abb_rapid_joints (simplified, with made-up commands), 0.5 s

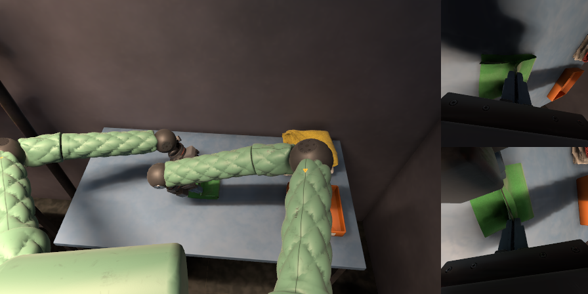R joints 87 2 -113 102 66 -102 87, 639 138 53, 38 -48 -79, 16 -81 56, 2. L joints 74 55 -95 109 93 -45 -117, 724 165 54, 10 -57 -82, 25 -78 57, 3. Torso joints 683. Base. Camera 58 -144 1097, 60 20 -77, 30 -95 -1
T_ROB_R: MoveAbsJ [87.3,1.9,-112.6,101.9,65.7,-102.5,87.5], v10, fine, tool0;
T_ROB_R: g_MoveTo 2.4;
T_ROB_L: MoveAbsJ [74.2,54.8,-94.6,109.3,93.4,-45.4,-116.8], v10, fine, tool0;
T_ROB_L: g_MoveTo 2.7;
Set_torso [683.1];
Set_base [0.0,0.0,0.0];

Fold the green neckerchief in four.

T_ROB_R: MoveAbsJ [89.6,-3.0,-116.3,98.5,69.5,-101.6,89.0], v50, fine, tool0;
T_ROB_R: g_MoveTo 5.0;
T_ROB_L: MoveAbsJ [71.9,57.2,-93.3,109.0,97.1,-42.6,-122.3], v50, fine, tool0;
T_ROB_L: g_MoveTo 5.3;
Set_torso [680.8];
Set_base [0.0,-0.1,0.0];
